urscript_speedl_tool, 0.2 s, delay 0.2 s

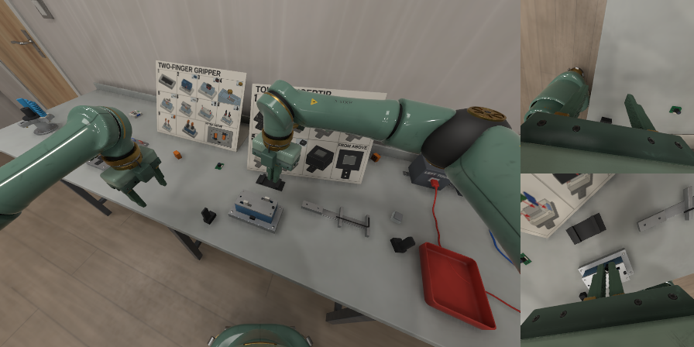R 38 378 327, 0 100 -1, 84 0 -55, 7. L -302 401 289, 0 100 0, 38 0 92, 66. Base. Head 0 48. Camera 503, 0 75 67, 100 0 0

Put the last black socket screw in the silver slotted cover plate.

speedl(in_tool([-0.110, -0.103, 0.079, 0.00, -0.01, -0.23]), a=5) # right
rq_move(255) # right
speedl(in_tool([0.000, 0.000, 0.000, 0.00, 0.00, 0.00]), a=5) # left
rq_move(101) # left
set_base([0.000, 0.000, 0.00])
set_head([0.00, 0.00])
